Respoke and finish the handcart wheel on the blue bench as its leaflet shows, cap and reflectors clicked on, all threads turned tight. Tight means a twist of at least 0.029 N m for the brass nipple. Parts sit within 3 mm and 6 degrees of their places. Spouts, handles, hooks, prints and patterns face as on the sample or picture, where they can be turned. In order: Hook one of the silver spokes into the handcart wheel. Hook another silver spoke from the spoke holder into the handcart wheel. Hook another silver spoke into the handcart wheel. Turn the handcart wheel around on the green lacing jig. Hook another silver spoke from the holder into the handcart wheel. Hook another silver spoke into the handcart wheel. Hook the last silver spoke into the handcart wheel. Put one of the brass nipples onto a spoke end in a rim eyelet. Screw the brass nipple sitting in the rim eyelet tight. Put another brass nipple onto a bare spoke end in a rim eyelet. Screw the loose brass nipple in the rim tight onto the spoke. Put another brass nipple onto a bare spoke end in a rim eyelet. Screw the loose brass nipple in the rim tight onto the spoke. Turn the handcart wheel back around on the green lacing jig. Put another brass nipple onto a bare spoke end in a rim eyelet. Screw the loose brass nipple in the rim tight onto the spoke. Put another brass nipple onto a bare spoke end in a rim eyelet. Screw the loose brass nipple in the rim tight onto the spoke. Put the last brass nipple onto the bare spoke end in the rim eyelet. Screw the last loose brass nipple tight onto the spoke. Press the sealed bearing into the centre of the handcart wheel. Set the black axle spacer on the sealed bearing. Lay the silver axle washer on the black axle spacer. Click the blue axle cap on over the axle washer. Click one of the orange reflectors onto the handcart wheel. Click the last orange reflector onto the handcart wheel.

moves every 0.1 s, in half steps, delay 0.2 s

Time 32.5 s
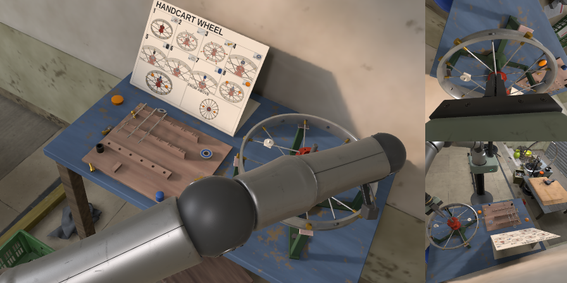C549 R584695388489593536404500472001e516621320

R499510502488500495500
R500508500491500498500
hold
hold
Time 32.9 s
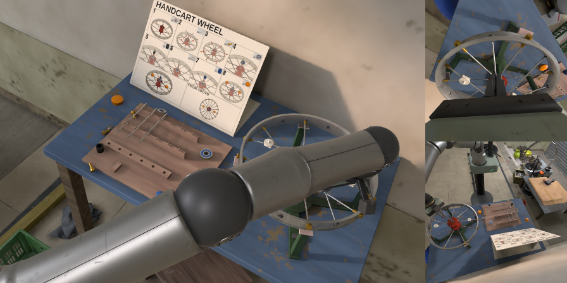C549 R584698388492596528404500472001e515621324

hold
R500500500500500500513
hold
hold
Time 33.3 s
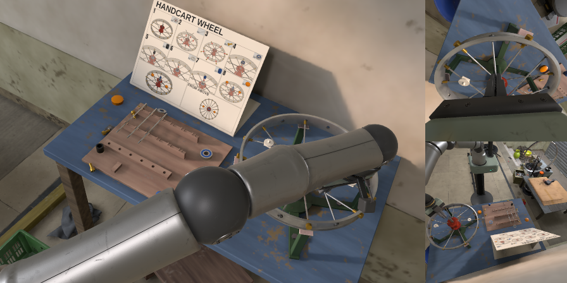C549 R584698388492596527404500472001e515622324

hold
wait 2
R501494498
R500488497
R495476496
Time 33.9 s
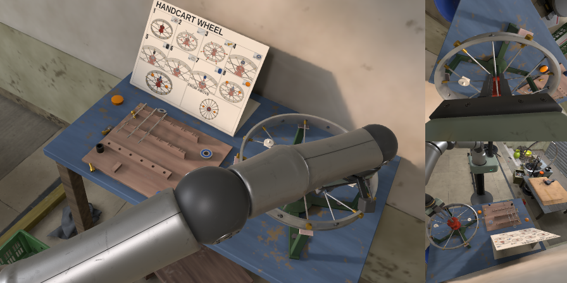C549 R584698388492596526404500472014e515622324

R488466495497502500510
R472458500493504499500
R454454509491506498500
R434460518487508497500
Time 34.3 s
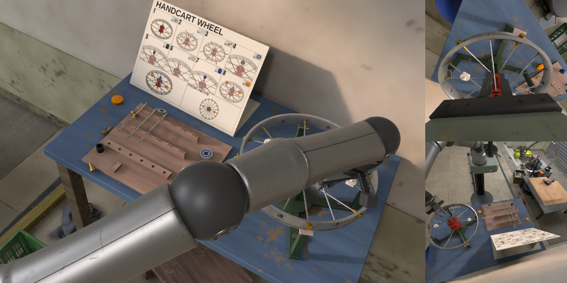C549 R582692387492596525404499473024e514618324

R417470525484510497500
R407484532484512497500
R404494535484512497500
R404508535483510496500
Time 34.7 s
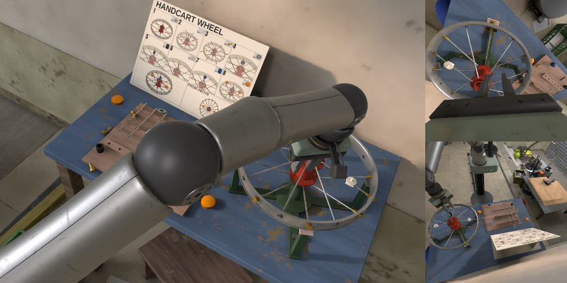C549 R567684392496599516402499480024e504604327

R410518535484510497500
R422526529487510497500
R438528525490508497500
R459526515493504499500
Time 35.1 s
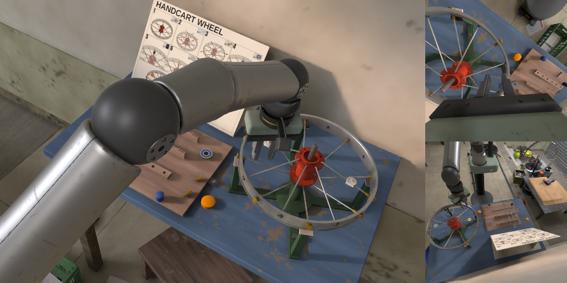C549 R546687400499600504401499488024e491596334

R477522509
R492512504
R499504502500500500500
R500500500
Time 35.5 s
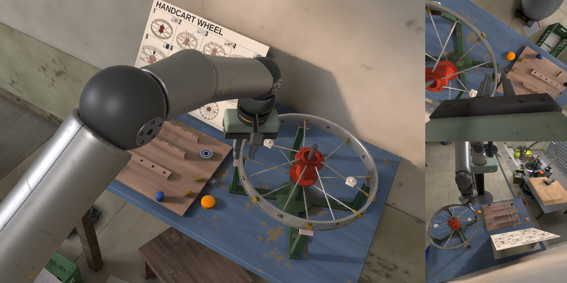C549 R538692403500600500400500491024e487596339

hold
R500502500
R500512500
R500522500
R499526502
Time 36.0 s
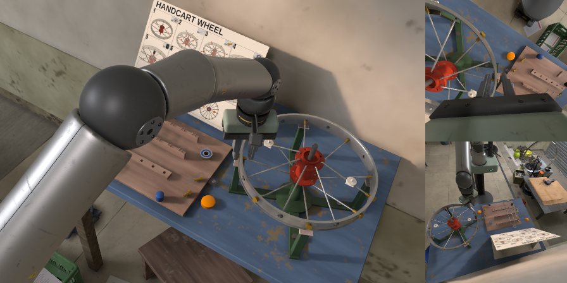C549 R538693404500600500400500491024e487596340

R499526502
R500522500
R500516500
hold
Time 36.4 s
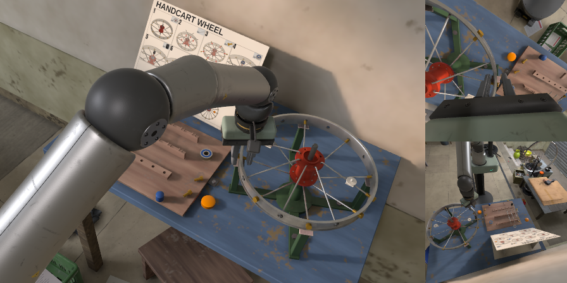C549 R538698404500600500400500491024e488598341

hold
R501500498500500500476
hold
R497500500
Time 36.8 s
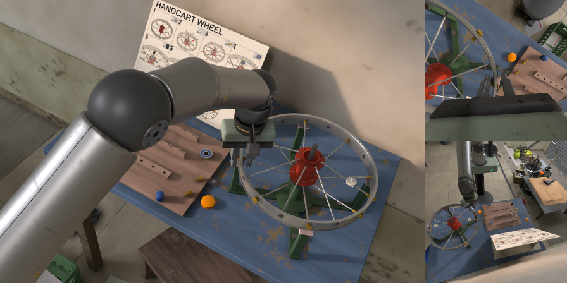C549 R538700404500600500400500491021e488599341

R497500497499504502500
hold
hold
R497500487499500502500
R501500477499492502500
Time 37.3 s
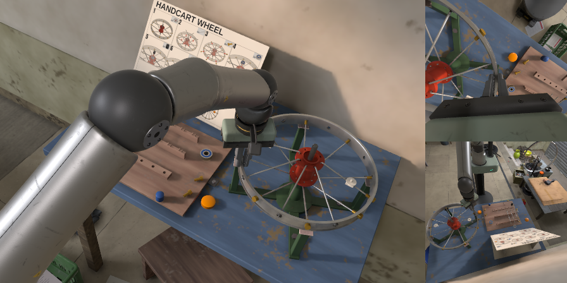C549 R539700404500600500401500489007e488599341

R503500461499482502500
R507500451497476500500
R511498449497474500500
R512498450497474500500
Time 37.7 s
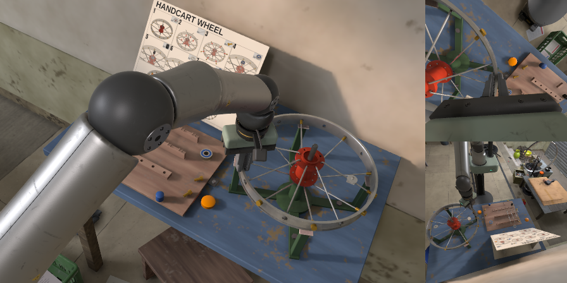C549 R539700400500600501403501477007e489597339

R516498451497474500500
R519498451497474500500
R524498452497472500500
R525498453496472499500
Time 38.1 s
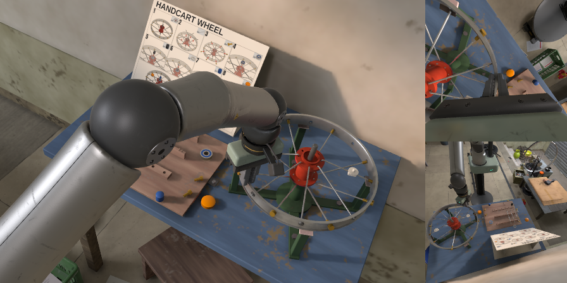C549 R542700391500600501410501455007e491594332

R528498456496472499500
R530496457497472500500
R533496460497472500500
R535496461498474499500
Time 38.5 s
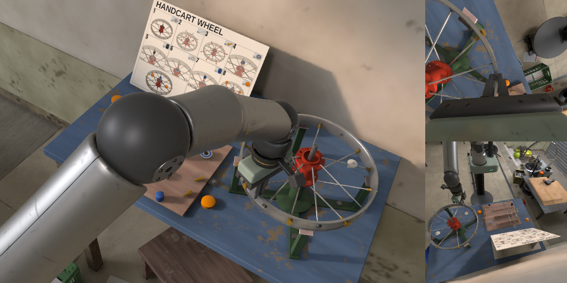C549 R547700383500600500423500436007e494594326

R536496465498474499500
R541496466497472500500
R541496469498472499500
R543496470497472497500
